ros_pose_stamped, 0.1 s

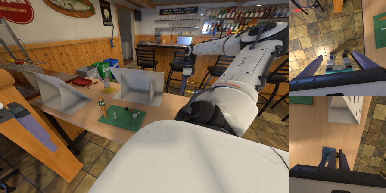R 106 -732 1041, 0 0 -100, 4 -100 0, 11. L 371 -32 1156, 0 0 -100, 0 -100 0, 128. Base. Head -66 34. Camera 106 -81 1393, 34 -75 -57, -91 -41 0
right_pose: {position: {x: 0.1058, y: -0.7324, z: 1.0408}, orientation: {x: 1.000, y: 0.021, z: -0.001, w: 0.001}}
right_gripper: {position: 0.0113}
left_pose: {position: {x: 0.3714, y: -0.0320, z: 1.1558}, orientation: {x: 1.000, y: 0.001, z: 0.000, w: 0.000}}
left_gripper: {position: 0.1280}
base: {forward: 0.0000, left: 0.0000, turn_left: 0.000}
head: {pan: -1.150, tilt: 0.601}

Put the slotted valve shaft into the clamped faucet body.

right_pose: {position: {x: 0.1004, y: -0.7326, z: 1.0408}, orientation: {x: 1.000, y: 0.021, z: -0.001, w: 0.001}}
right_gripper: {position: 0.0074}
left_pose: {position: {x: 0.3715, y: -0.0320, z: 1.1558}, orientation: {x: 1.000, y: 0.001, z: 0.000, w: 0.000}}
base: {forward: 0.0001, left: -0.0001, turn_left: 0.000}
head: {pan: -1.149, tilt: 0.601}
